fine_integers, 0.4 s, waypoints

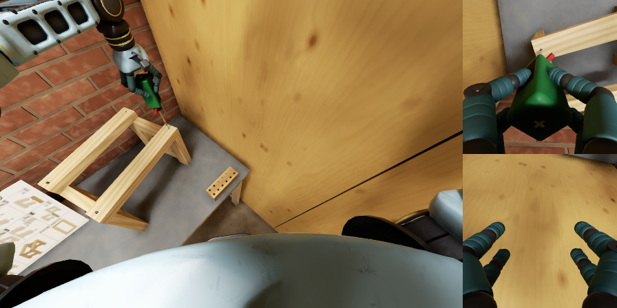R 442 -61 1558, 35 -28 -90, 64 77 1, 78, tips 19 -47 131, 19 47 131, -19 47 131, -19 -47 131. L 599 200 1257, 3 -1 -100, -64 77 -3, 16, tips 21 15 128, 19 -17 129, -19 -16 129, -19 17 129. Base. Camera 119 -9 1597, 51 -7 -86, -13 -99 0
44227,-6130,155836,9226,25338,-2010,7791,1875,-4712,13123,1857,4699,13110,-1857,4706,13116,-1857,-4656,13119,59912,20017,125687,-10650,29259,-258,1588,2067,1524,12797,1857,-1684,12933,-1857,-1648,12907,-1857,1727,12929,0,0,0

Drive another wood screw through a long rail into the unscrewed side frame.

44439,-6083,155775,9228,25351,-2016,7740,1875,-4692,13124,1857,4664,13113,-1857,4693,13114,-1857,-4689,13117,60348,19788,125111,-10663,29305,-194,130,1873,-1944,10416,1857,3248,8226,-1857,3226,8216,-1857,-3257,8225,-7,-9,-5
